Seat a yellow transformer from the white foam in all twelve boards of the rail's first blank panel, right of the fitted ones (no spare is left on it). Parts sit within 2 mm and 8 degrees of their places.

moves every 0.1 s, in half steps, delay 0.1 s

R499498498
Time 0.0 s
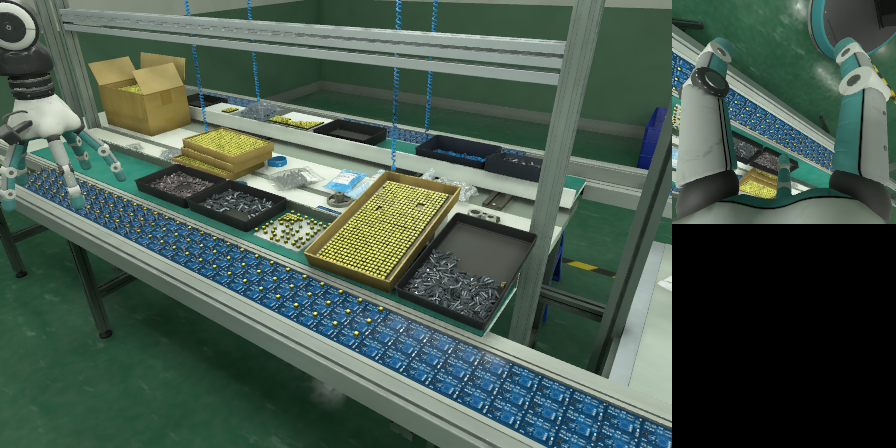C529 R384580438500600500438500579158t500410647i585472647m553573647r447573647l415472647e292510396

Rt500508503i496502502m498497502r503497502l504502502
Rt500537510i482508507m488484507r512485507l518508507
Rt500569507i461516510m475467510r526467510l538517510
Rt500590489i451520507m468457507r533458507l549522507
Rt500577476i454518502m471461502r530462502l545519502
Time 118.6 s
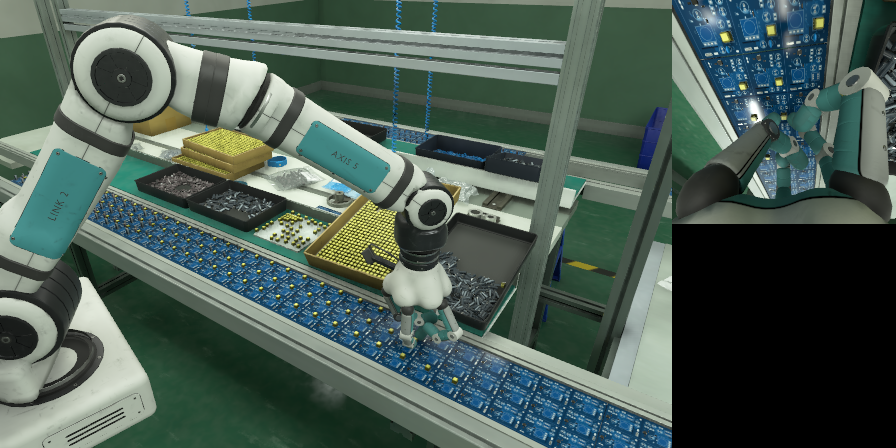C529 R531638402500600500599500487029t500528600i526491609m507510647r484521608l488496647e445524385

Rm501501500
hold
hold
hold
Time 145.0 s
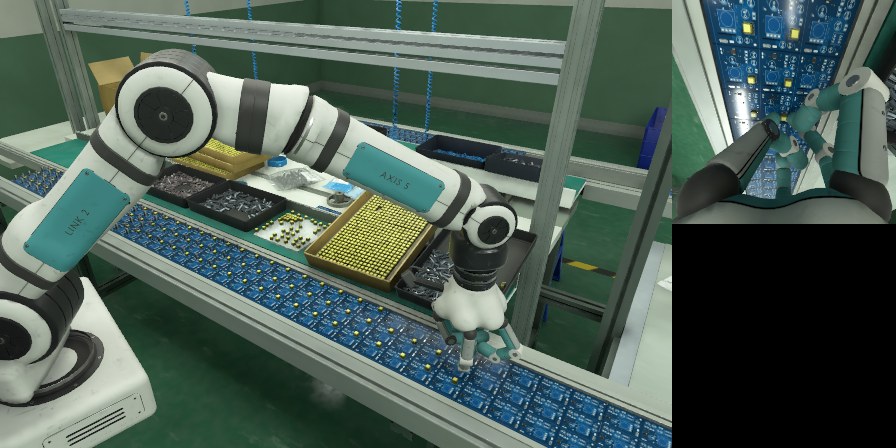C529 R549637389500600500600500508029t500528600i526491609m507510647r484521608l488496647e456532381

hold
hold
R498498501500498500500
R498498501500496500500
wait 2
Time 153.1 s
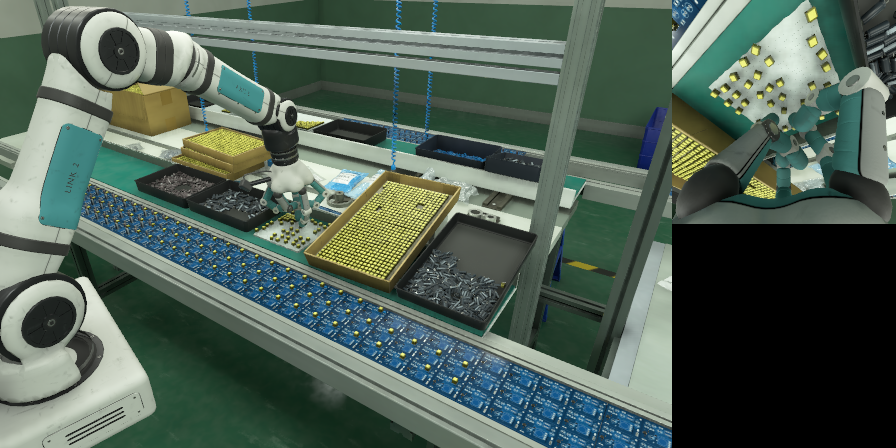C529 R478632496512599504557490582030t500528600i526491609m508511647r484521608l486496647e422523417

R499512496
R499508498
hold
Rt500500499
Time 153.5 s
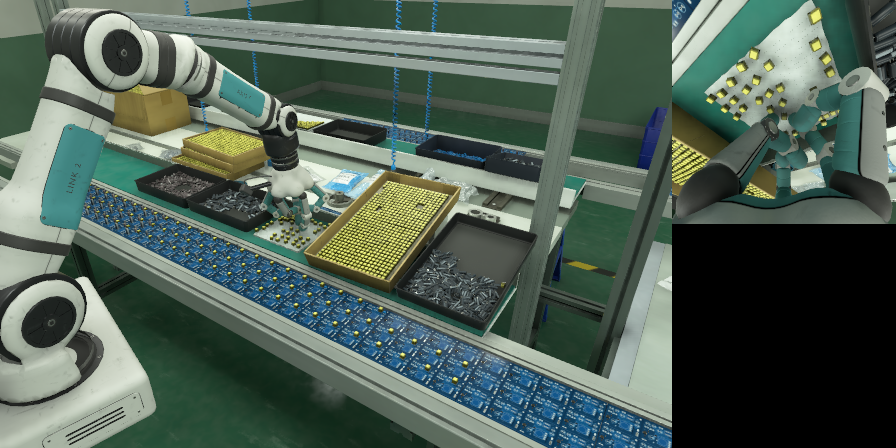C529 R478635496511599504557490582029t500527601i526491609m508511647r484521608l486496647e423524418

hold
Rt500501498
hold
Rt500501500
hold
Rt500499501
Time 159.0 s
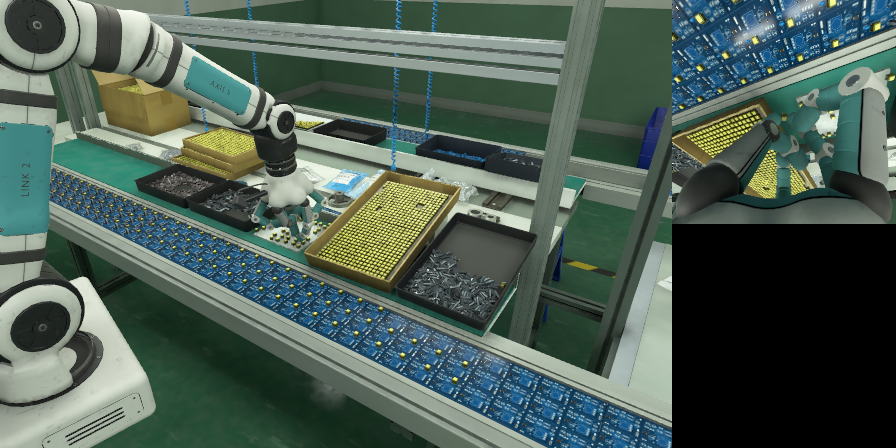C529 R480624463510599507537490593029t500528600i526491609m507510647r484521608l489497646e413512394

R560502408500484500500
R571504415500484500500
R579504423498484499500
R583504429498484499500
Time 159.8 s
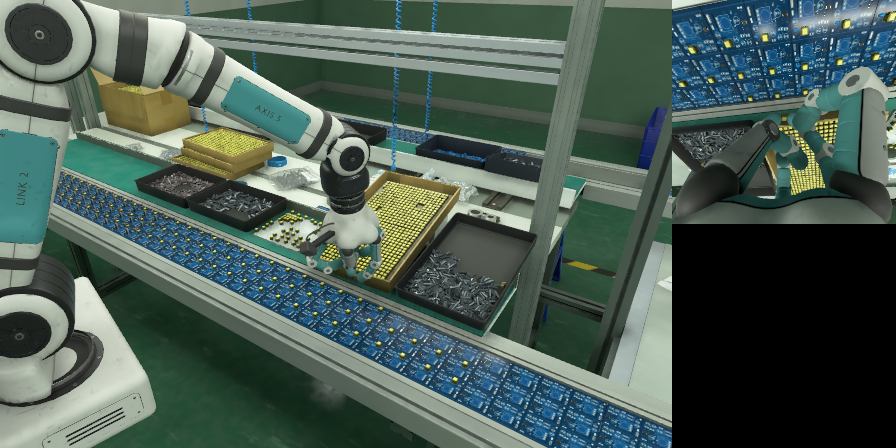C529 R510626429507599510513490599029t500528600i526491609m507510647r484521608l489497646e424514388

R574520437499484498500
R561530449499486498500
R534534470499488498500
R512534489498490499500
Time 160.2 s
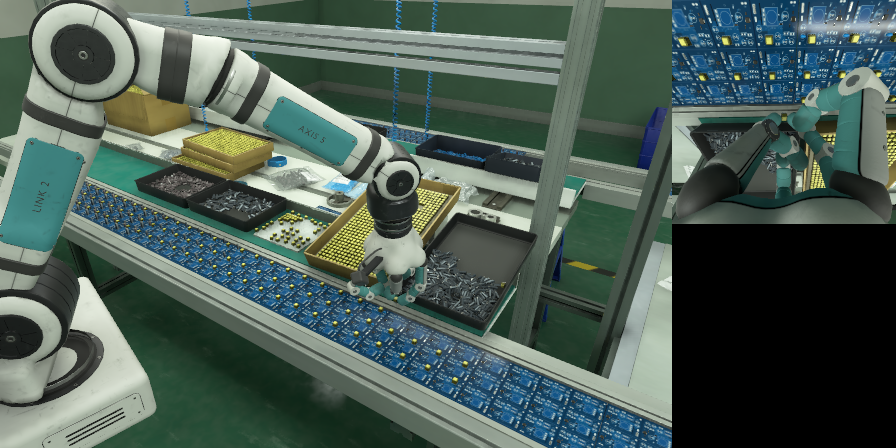C529 R527630417507599510502489599029t500528600i526491609m507510647r484521608l489497646e436519387

R499526498
R498518501
R498510499
R498506499
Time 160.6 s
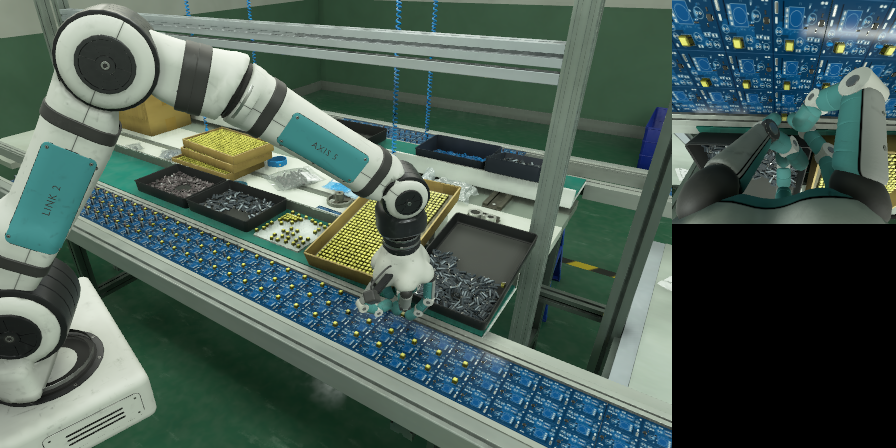C529 R528636415507599510497490599029t500528600i526491609m507510647r484521608l489497646e440521387

hold
R498500501
hold
hold
hold
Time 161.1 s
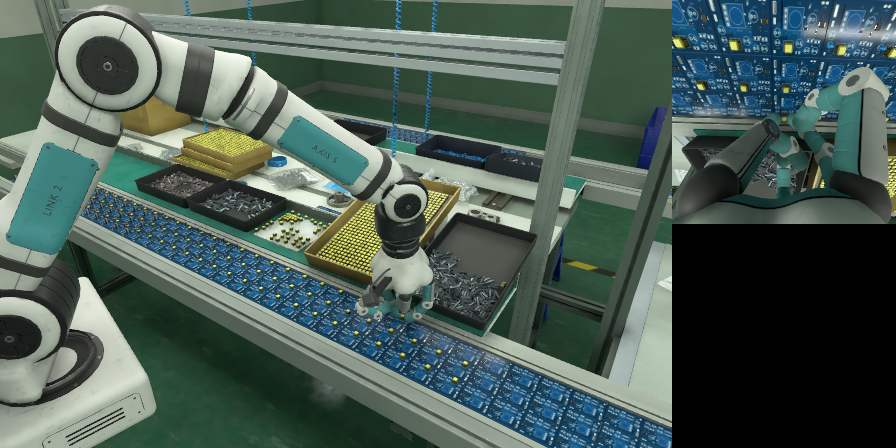C529 R528638415507599510497491600029t500528600i526491609m507510647r484521608l489497646e440521387

hold
hold
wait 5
R498498501502498499500
R498498501502496499500
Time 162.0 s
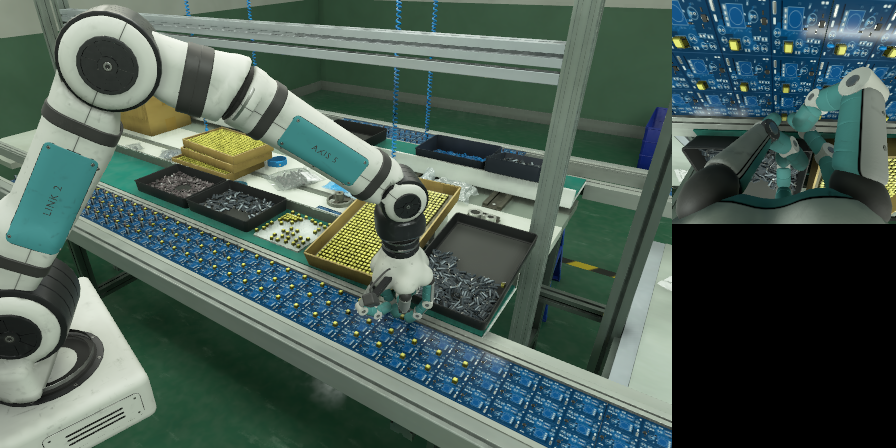C529 R528638415507599510497490599029t500528600i526491609m507510647r484521608l489497646e440521387

R499500498500496500500
R499500498
hold
hold
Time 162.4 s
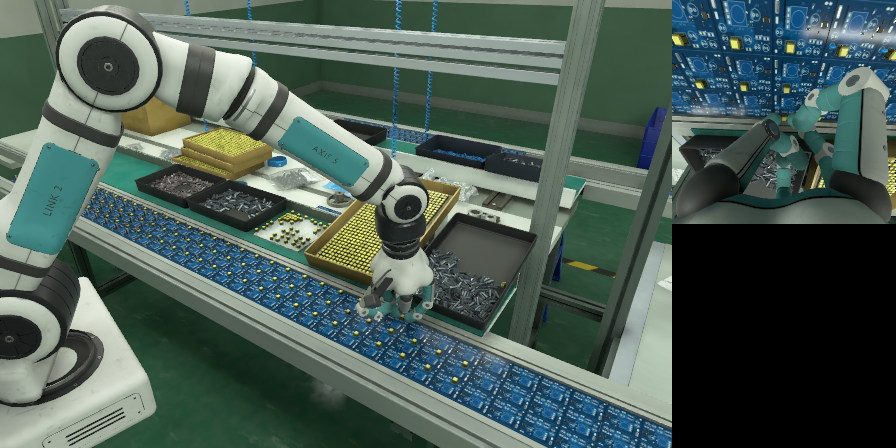C529 R528638415507599510495490599029t500528600i526491609m507510647r484521608l489497646e440521387

hold
Rm501501500l498499500
hold
hold
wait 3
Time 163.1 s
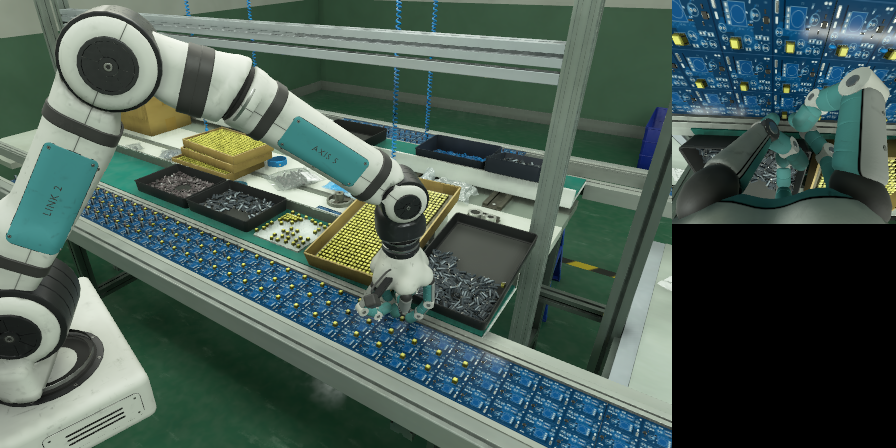C529 R528638415507599510495490599030t500528600i526491609m508511647r484521608l487496646e440521387

hold
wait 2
R498482499
R494466502
R479452516500508500500
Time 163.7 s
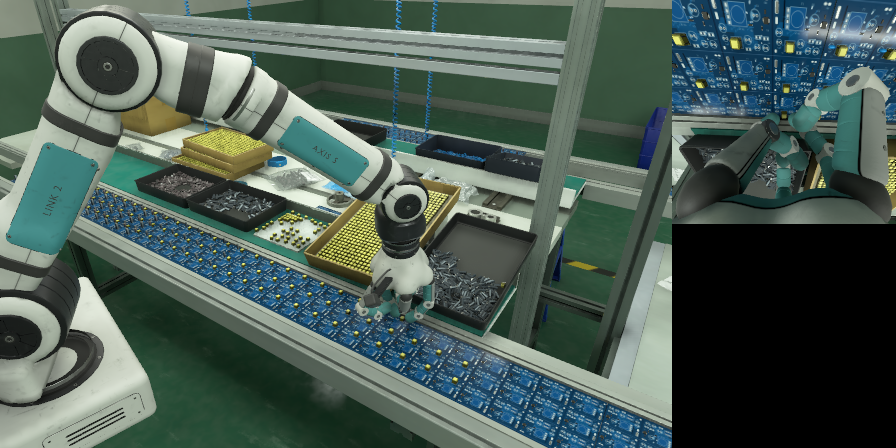C529 R528637415507599510495490599030t500528600i526491609m508511647r484521608l487496646e440521387

R459450532500514500500
R437460550500516500500
R421476562500516500500
R416486567500516500500
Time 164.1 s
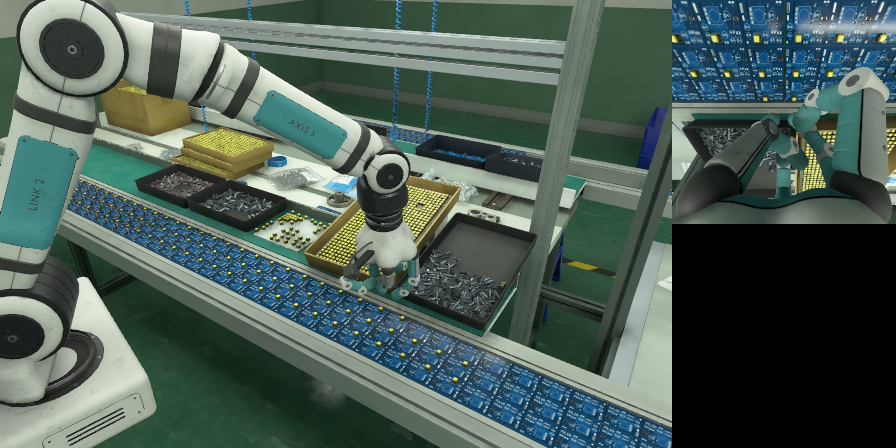C529 R520627422508599510503490599030t500528600i526491609m508511647r484521608l487496646e430516387

R414490568501518502500
R414492568501518502500
R414494568501516502500
R417494571502516501500
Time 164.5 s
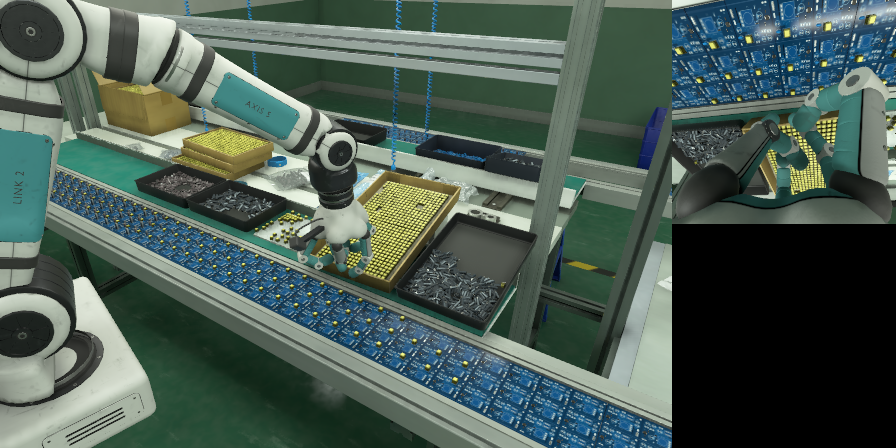C529 R502625436509599508516491598030t500528600i526491609m508511647r484521608l487496646e419512388

R425494576502516501500
R438494585500516500500
R452496593500516500500
R476496599502518501500
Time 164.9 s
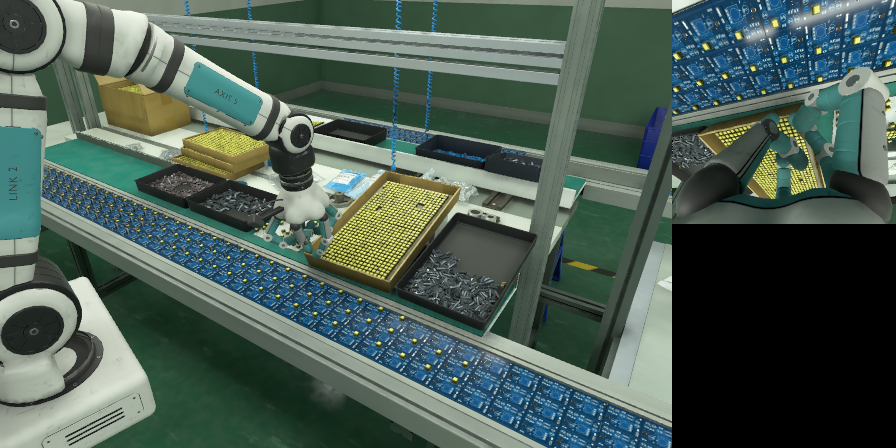C529 R485624453510599507528491596030t500528600i526491609m508511647r484521608l487496646e413511390

R498496604502518501500
R517500605502516501500
R529502602502516501500
R532510591502516499500
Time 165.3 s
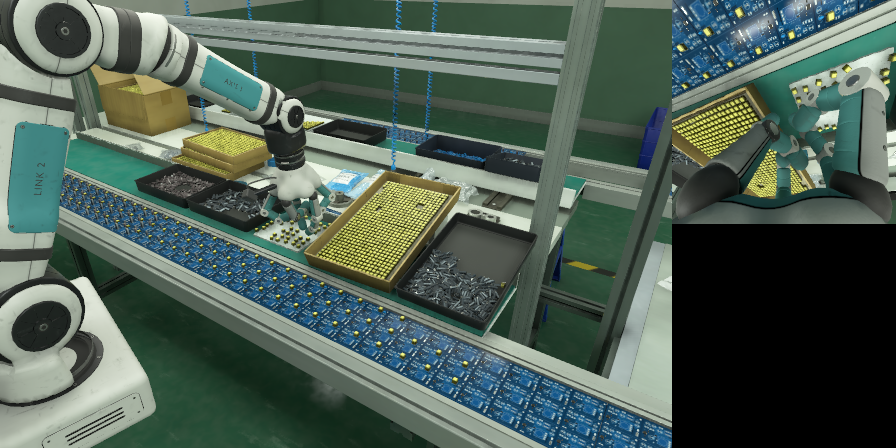C529 R483624475511599506540491591030t500528600i526491609m508511647r484521608l487496646e418515402

R527518578502516499500
R517526547502514499500
R506528515502510499500
R499516498
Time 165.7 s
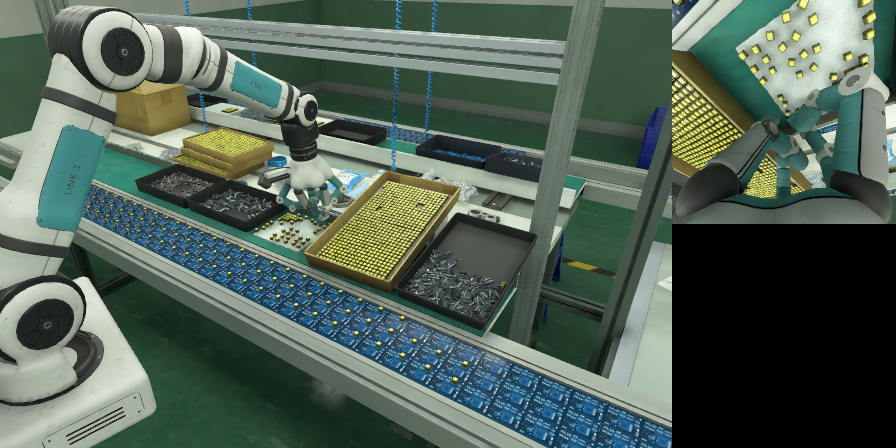C529 R489628492511599504550491586030t500528600i526491609m508511647r484521608l487496646e426523415

R499504496
hold
hold
hold
hold
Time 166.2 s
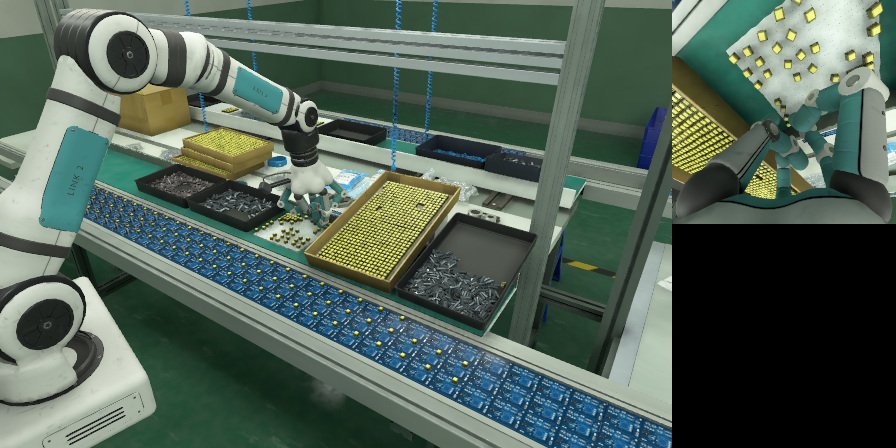C529 R489631492511599505552490585030t500528600i526491609m508511647r484521608l487496646e426524415

hold
R501498496
hold
hold
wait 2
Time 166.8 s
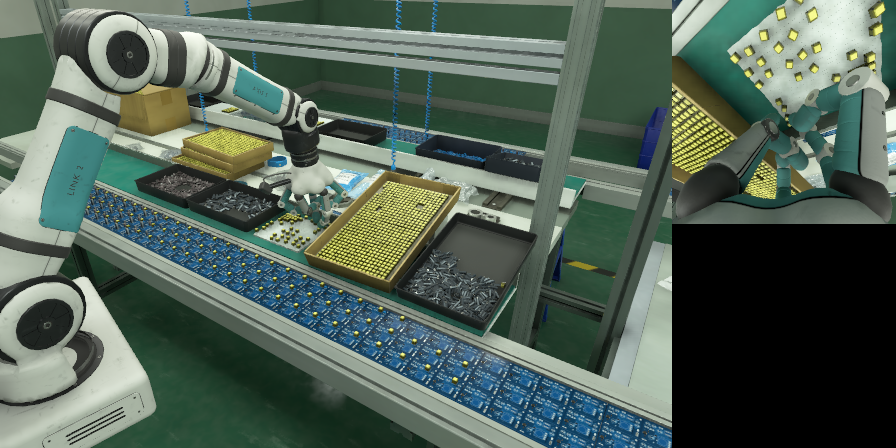C529 R489631492511599505552490585030t500528600i526491609m508511647r484521608l487496646e426524415

hold
hold
R499502498500502500500t500499501
R499508498500504500500
R499512498t500499500
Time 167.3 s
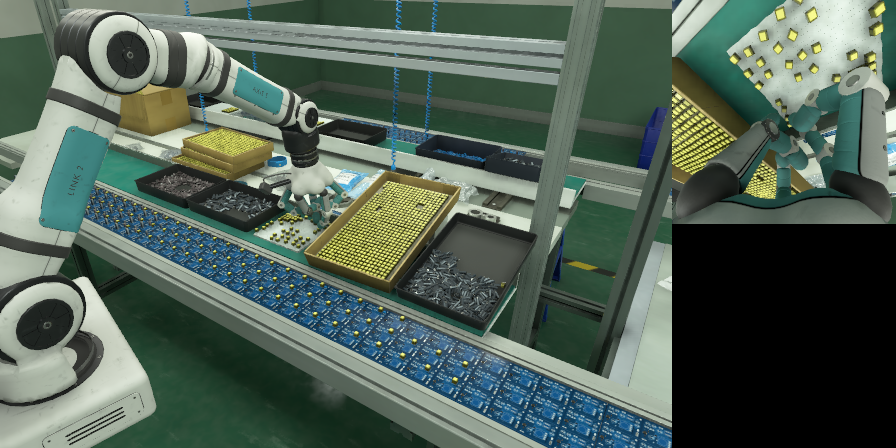C529 R489631492511599505552490585030t500528600i526491609m508511647r484521608l487496646e426524415

R499514496t500500499
R499512496
R499506498
R499502498t500500499
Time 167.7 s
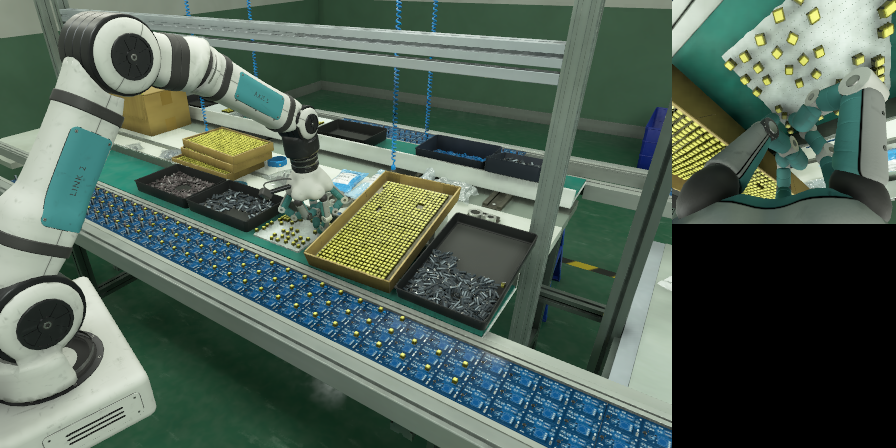C529 R489634492511599505553490584029t500527600i526491609m508511647r484521608l487496646e427525416

Rt500499500
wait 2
Rt500500499
Rt500501498
hold
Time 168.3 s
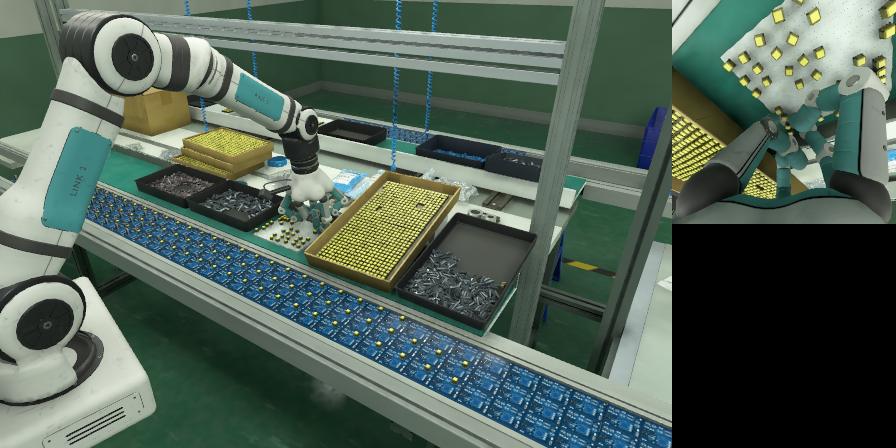C529 R489635492511599505553490584029t500526599i526491609m508511647r484521608l487496646e427525417

hold
Rt500501501m499499500l501500500
hold
Rt500500501
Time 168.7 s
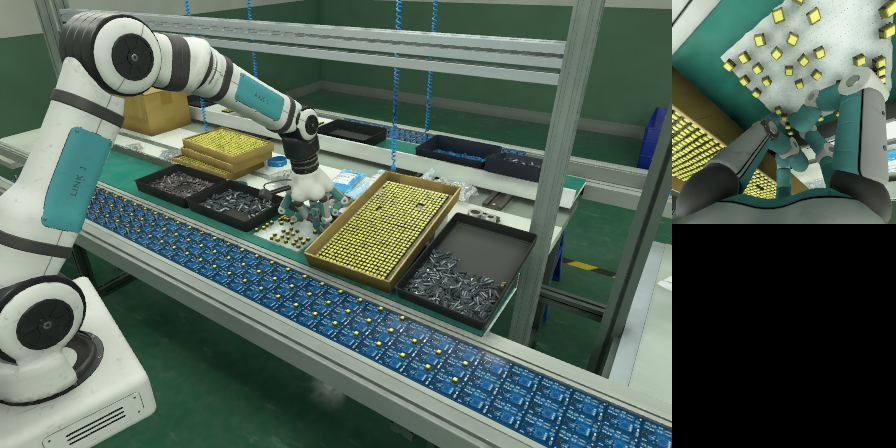C529 R489635492511599505553490584030t500528599i526491609m508511647r484521608l487496646e427525417

Rt500499501
Rm499499500l501500500
hold
hold
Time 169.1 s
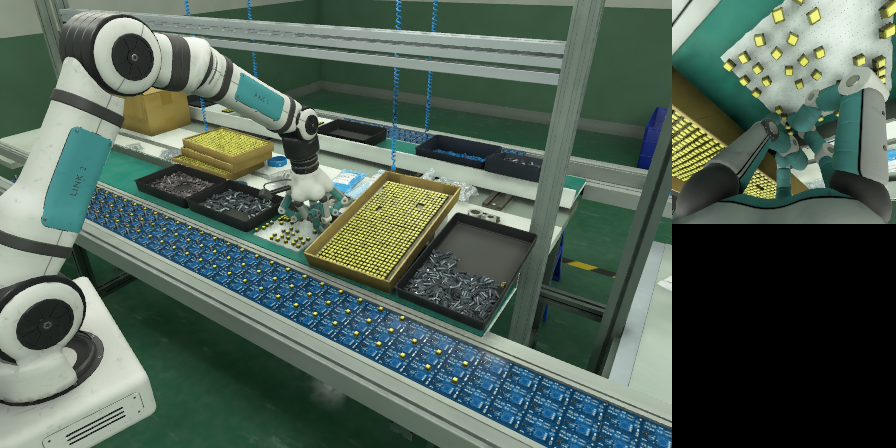C529 R489635492511599505553490584028t500527600i526491609m507510647r484521608l488496646e427525417

Rt500500499m499499500l501501500
hold
Rm499498499
Rt500501500
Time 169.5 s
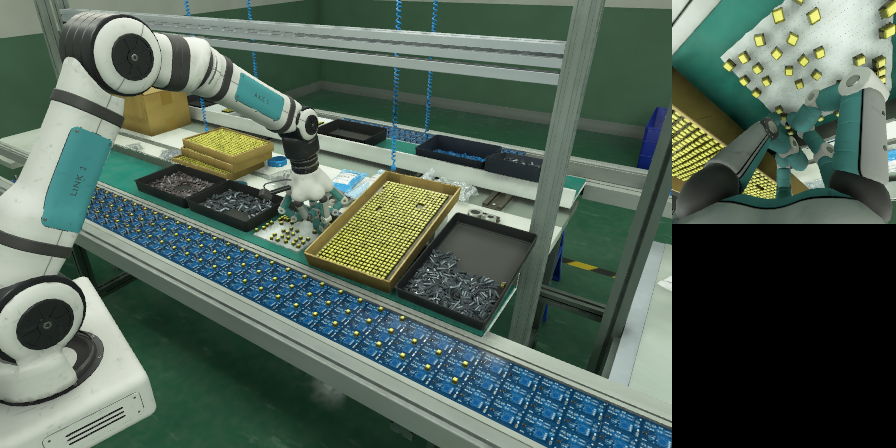C529 R489635492511599505553490584028t500527599i526491609m507509647r484521608l488496646e427525417

Rt500501501m499498499
Rm501501500
Rt500499501
Rt500499501
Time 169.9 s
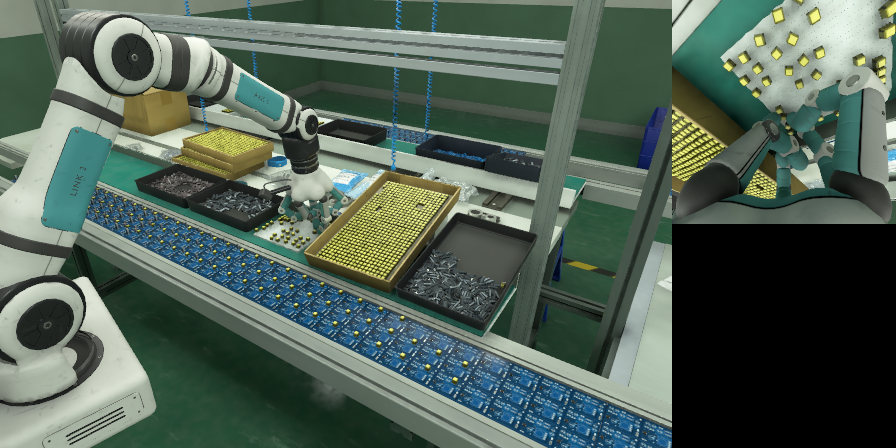C529 R489635492511599505553490584028t500528600i526491609m507509647r484521608l488496647e427525417

Rm500501500
Rt500500499
Rt500500499
Rm500500499
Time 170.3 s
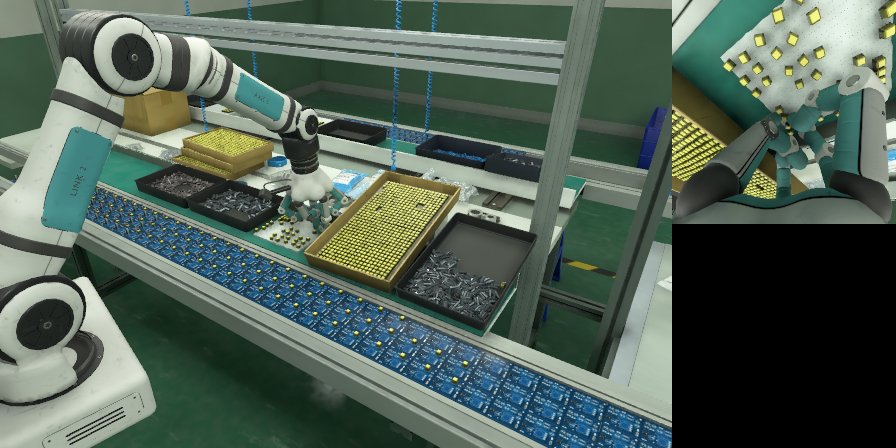C529 R489635492511599505553490584029t500527600i526491609m507510647r484521608l489497646e427525417

Rt500500499
Rt500501500
Rt500501501
Rt500501500m499499500
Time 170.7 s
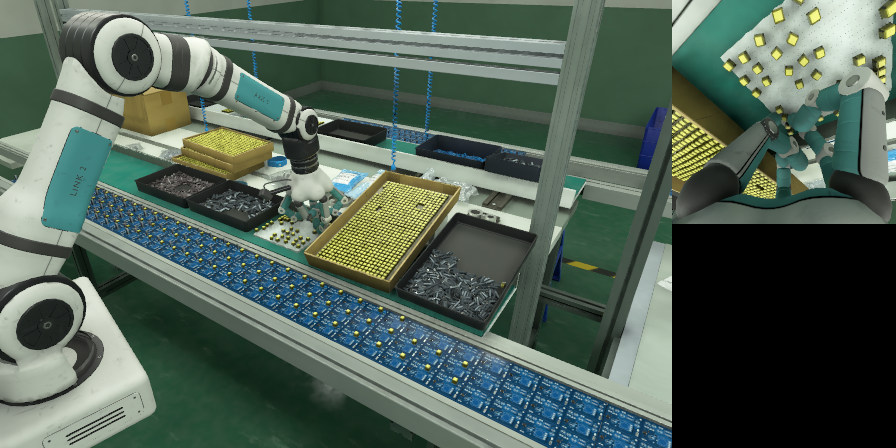C529 R489635492511599505553490584029t500528599i526491609m507510646r484521608l489497646e427525417

Rt500499501
hold
hold
hold
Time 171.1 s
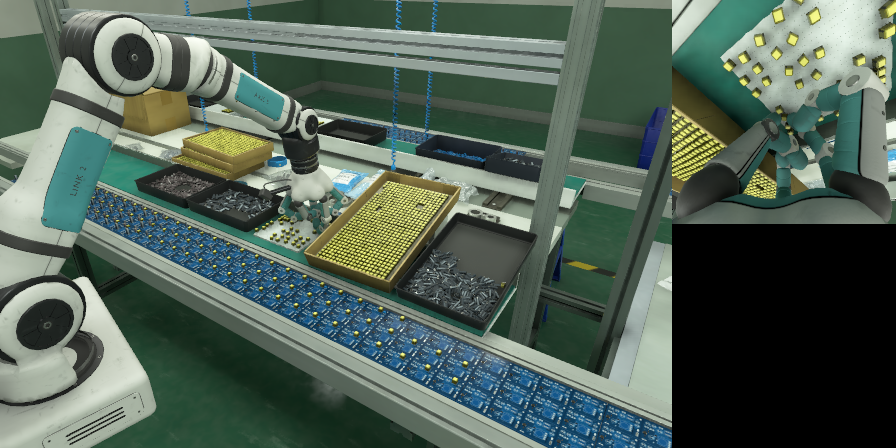C529 R489635492511599505553490584028t500527600i526491609m507510647r484521608l489496646e427525417

Rt500501500
Rl500499501
hold
Rm501500500
Rm501500500l500500499
